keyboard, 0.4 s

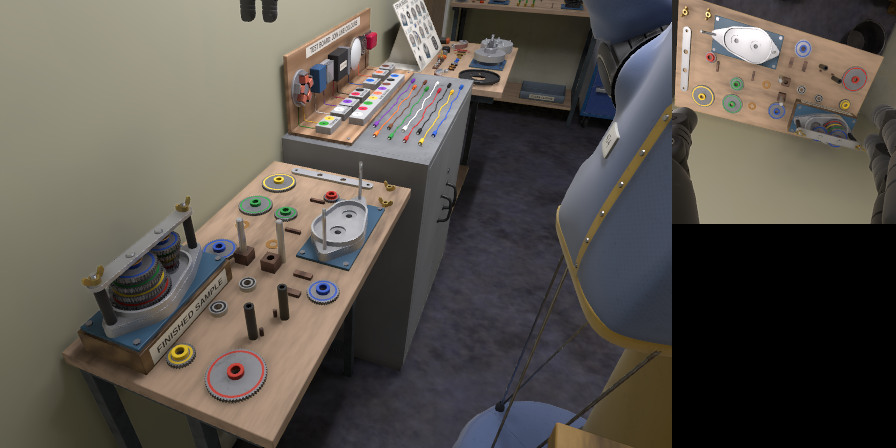R -86 125 758, 0 100 0, -19 0 -98, 152, tips 0 -92 177, 15 90 178, -15 90 178. Base. Camera 656, 0 58 81, 100 0 0

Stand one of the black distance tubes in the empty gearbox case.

> a1 f39 s16 q6 x24 thumb 0 16 -1 index 0 -17 -1 middle 0 -17 -1
